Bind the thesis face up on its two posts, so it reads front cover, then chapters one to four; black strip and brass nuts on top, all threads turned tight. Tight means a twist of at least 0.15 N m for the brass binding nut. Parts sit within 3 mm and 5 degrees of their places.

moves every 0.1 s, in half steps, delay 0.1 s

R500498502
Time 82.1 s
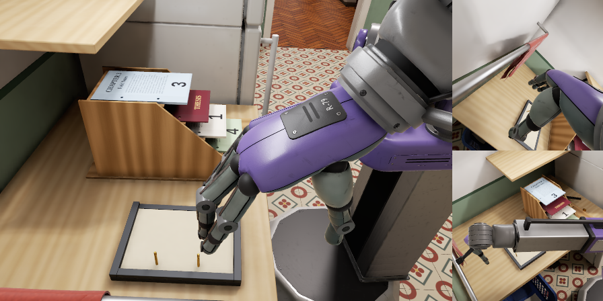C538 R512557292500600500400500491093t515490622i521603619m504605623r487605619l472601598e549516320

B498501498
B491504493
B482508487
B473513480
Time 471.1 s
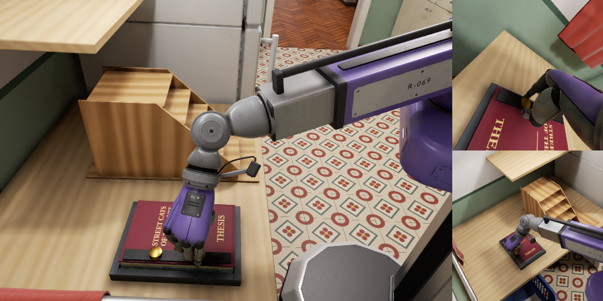C538 R492629334500600500473500404000t509531621i517560622m507532570r492529564l483531557e519574370

R504496500500538502500
R504496500500534502500t519538479
R504496502500528500500
R504496502498518500500
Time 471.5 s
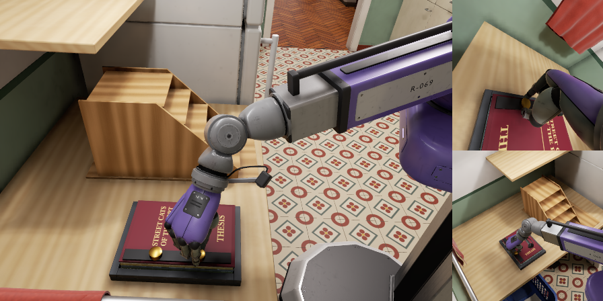C538 R492629334500600500451500413000t508530621i516560622m507532570r492529564l483531557e526573368

hold
Rt520538478i507466484
hold
hold
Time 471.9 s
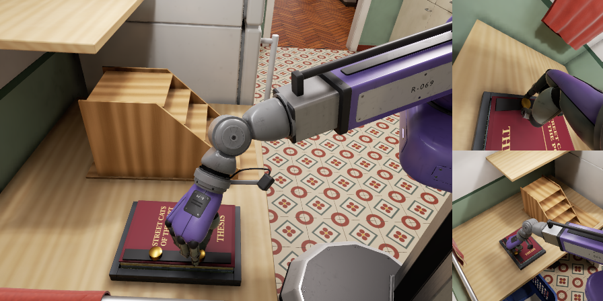C538 R492629334500600500447500415001t509531621i516560622m507532570r492529564l483531557e527573368

Rt512521492i502482494
Rt499500500i500499500r500501500
Rt499499500i501500500r500500499
R502498500t500499500i501500500r500499500
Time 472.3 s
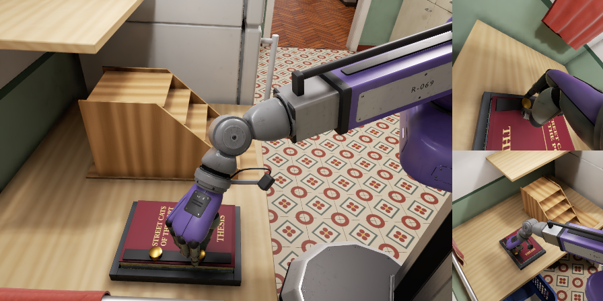C538 R493629334500600500447500415003t508529621i516562622m507532570r493529564l483531557e528573368

Rr500499500
Rt501500500i499501500
Rt502496499i499504500m500500501
Rt505494500i498509501m500501508r499500503l499501504
Rt508494500i499509500m500501507r499502509l499500506
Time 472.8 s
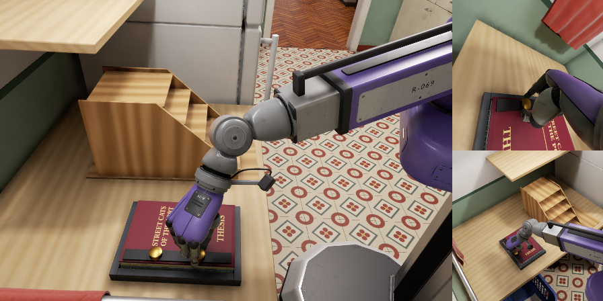C538 R493629334500600500447500415007t508526621i516565623m507532571r493528565l483531557e528573368

Rt505498501i499505500m499503511r499502507l500500510
Rt503501501i500501500r499502508l500501507
Rt501502501m500502505r500501503l500501504
Rt501503500m500501503r500501503l500501502
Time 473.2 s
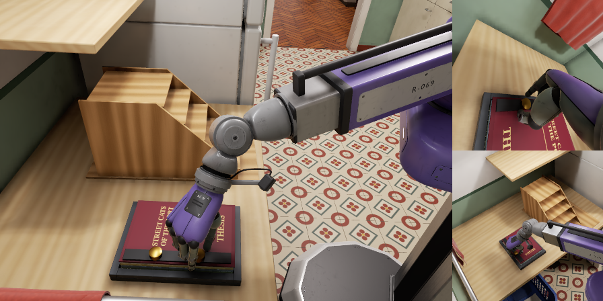C538 R493629334500600500447500416015t514522622i515571623m506535582r491530575l482532566e528573368

Rm500501503r500501503l500501502
Rt501503500
Rm500501502l500500503
Rm500501502
Rt501502500
Rm500500501
hold
R500498502
R500496502500496500500t501502499
R502496502500476500500
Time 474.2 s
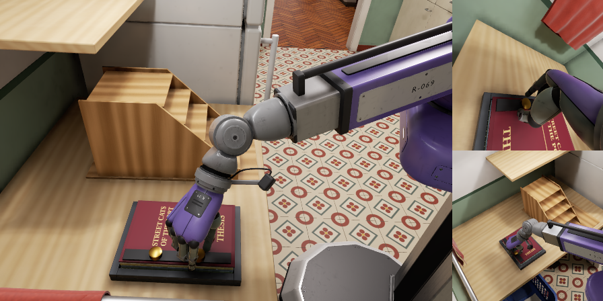C538 R493629334500600500447500415014t515525622i515571623m506536587r491531578l482532570e528573368

R502498502500454500500t500500499
R500500504500434500500t500498500
R498500504500424500500
R498498504500422500500
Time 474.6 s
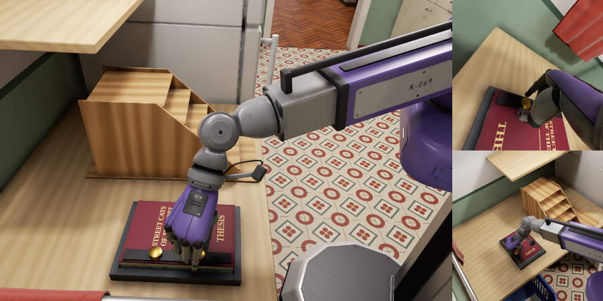C538 R493629334500600500471500404013t515526621i515571623m506536587r491531578l482532570e521573369

R498498502500430500500
R498498502500446498500
R500498502500464498500
R500498502500480498500
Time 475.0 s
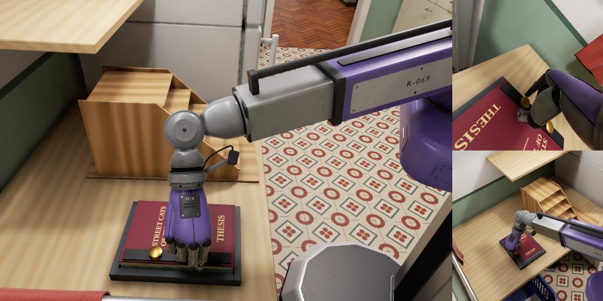C538 R492629335499600500519501402014t515525622i515571623m506536587r491531578l482532570e508574368

Rt500501501i500497500
R502498500t499504500i500494499
Ri500494499
Rt500505500
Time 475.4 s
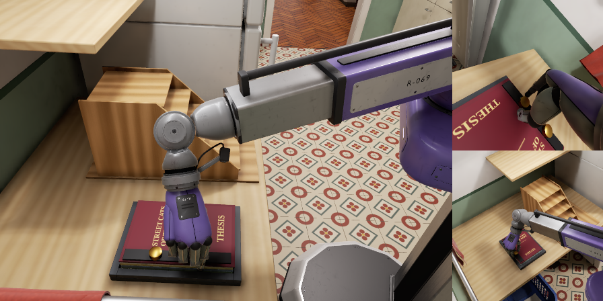C538 R492629335500600500527500404012t515525622i515568623m506536587r491531578l482532570e505574367

Rt500504500i500500501
Rt501500500i500504501
Rt502513495i502491498m500499498r500499498l501500499
Rt503527488i504475492m500498496r500499496l501499496
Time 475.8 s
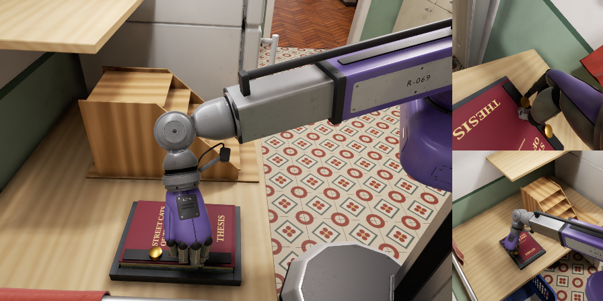C538 R492629335500600501527500404008t515528622i515566623m506536587r491531578l482532570e505574367

Rt505536482i506466485m500498496l502499496
Rt505531485i505471488m500498496r500499496l502499496
Rt504524490i504479493m500498496r500499496l502500496
Rt503516494i502489497m500498496r500499496l501499496
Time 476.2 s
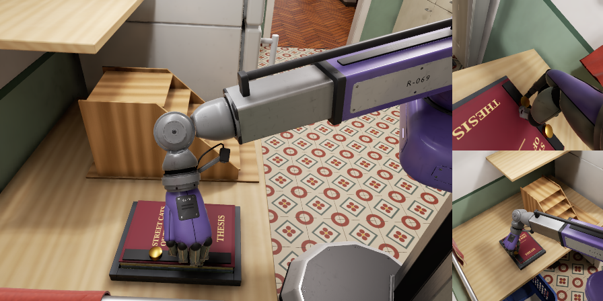C538 R492629335500600500527500404003t514531621i516563622m506534582r492530574l483531565e505574367

Rt503518494i502486497m500499496r500499496l501499496
Rm500499496r500499496l500499496
R502496500500502500500t504521491i502481494m500499496r500499496
R502498500500512500500t505525489i503477492m501499496r500499496
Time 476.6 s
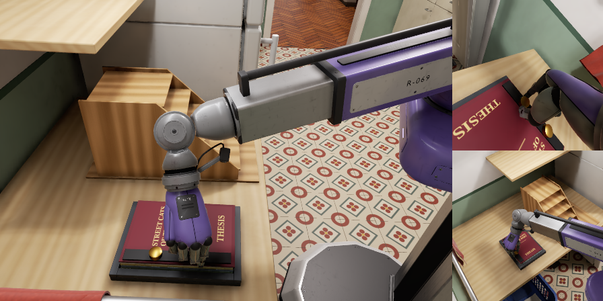C538 R492629335500600500527500404002t514530622i517563622m506532577r492529570l484530560e505574367

R502498502500524500500t505526489m501499496r500499496l500501498
R504498502500536500500t505528487i504476491m500500496r500500496
R506496502500544502500t506531485i505472489
R506496500498550502500t508534483i506469487m500501498r500500497
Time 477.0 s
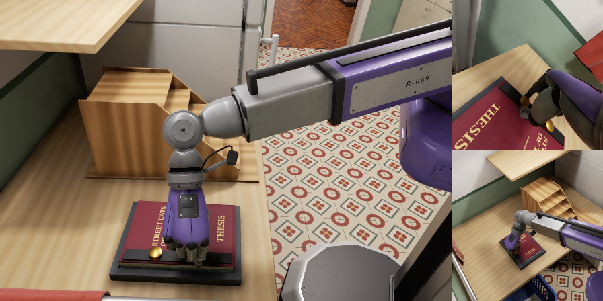C538 R492629335500600501509500400001t512531621i517563622m507532573r492528566l483531557e508574369

R506496500498550500500t510534482i505468486m500501498r500500497
R506496500500550500500
R508496498500546500500t514534482r500501498
R508496498500544502500
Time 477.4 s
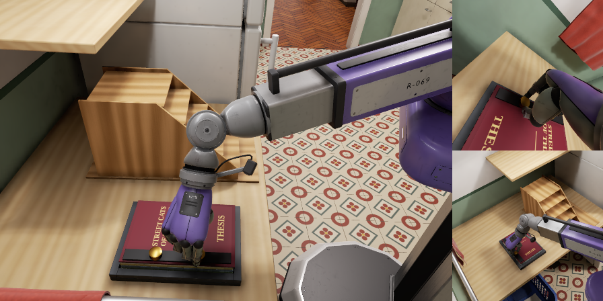C538 R492629335500600500475500403000t507533620i516562622m507533570r492528565l483531557e518574370

R508496498500540502500
R506496498500536502500t518534482i505470487
R504496498500530500500
R504496500500518500500t519534481
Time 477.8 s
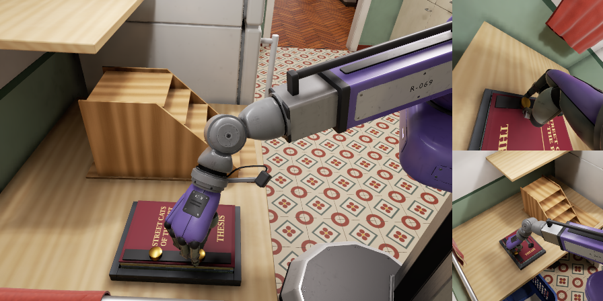C538 R492629335500600500451500413000t506532620i517561622m507533570r492529564l483531557e526573369

hold
Rt521535480i505471487
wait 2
Rt512519493i502485495r500500499
Rt499500500i501500500r500500501l501500500
Rt500499500r499500500l499500500
